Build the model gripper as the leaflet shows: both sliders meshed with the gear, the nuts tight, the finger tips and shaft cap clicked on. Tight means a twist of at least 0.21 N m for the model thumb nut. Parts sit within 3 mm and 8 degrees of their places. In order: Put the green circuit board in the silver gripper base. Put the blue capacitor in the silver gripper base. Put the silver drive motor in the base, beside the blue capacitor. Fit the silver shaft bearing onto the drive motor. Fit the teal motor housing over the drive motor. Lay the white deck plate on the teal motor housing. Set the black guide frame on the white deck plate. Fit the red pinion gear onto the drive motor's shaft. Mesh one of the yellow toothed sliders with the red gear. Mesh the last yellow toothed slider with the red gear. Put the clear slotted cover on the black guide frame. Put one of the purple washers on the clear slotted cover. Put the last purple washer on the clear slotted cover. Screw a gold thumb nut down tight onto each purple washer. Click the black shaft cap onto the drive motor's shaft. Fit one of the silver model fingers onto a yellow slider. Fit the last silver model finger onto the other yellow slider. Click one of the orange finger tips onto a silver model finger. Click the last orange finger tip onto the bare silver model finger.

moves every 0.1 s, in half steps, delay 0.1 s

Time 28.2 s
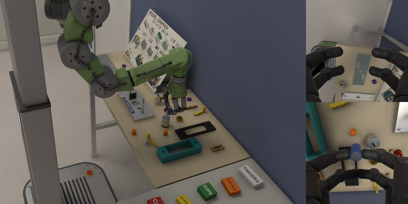C536 R535722554500600498457502590013t518485630i518513631m482507627r482493627e464675527 L426715715500600500585500553044t518530631i518470631m482470631r482529630e416668640

R443514617504440502500
R425514604504444502500
R410516588503446499500
R397526569503450499500
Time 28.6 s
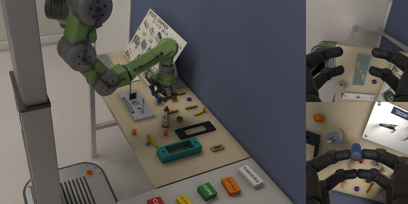C536 R522725577500600498424501565013t518485630i518513631m482507627r482493627e463675530 L426715715500600500585500553044t518530631i518470631m482470631r482529630e416668640

R396538553504456502500
R418556532503464504500
R449564518502472501500
R476554509502482501500
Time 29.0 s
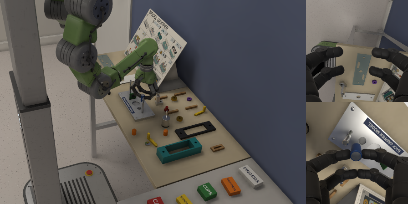C536 R504734587500600499408501540013t518485630i518513631m482507627r482493627e457678527 L426715715500600500585500553044t518530631i518470631m482470631r482529630e416668640

R489538504502490501500
R496520500
hold
hold
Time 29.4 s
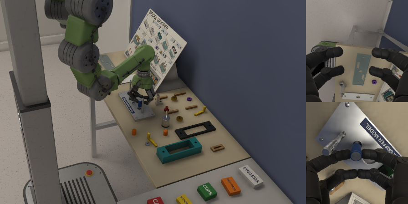C536 R502741588500600499406501534013t518485630i518513631m482507627r482493627e456679526 L426715715500600500585500553044t518530631i518470631m482470631r482529630e416668640

hold
R498506499502498501500e500514500 Le501508503
R498514499
R498514499
